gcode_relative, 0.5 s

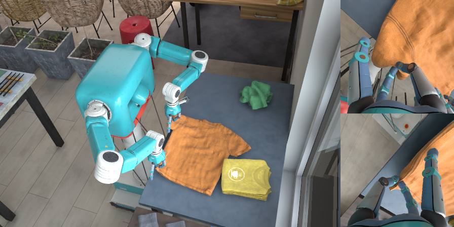R 289 -268 59, -8 0 -100, 100 -6 -8, 0, tips 0 -4 124, 81 0 120, 0 9 123, -75 0 122. L 283 3 91, -7 -1 -100, 100 2 -7, 0, tips 0 5 123, 75 0 122, 0 -8 123, -83 0 119. Base. Camera 766 -1003 1369, -30 60 -74, 94 32 -12

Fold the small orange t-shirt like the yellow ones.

T1 G91 G1 X9.1 Y-0.3 Z5.6 A0.1 B2.4 C-1.7 S0.0
T2 G91 G1 X28.7 Y-4.2 Z21.0 A-0.1 B0.6 C-2.7 S0.0
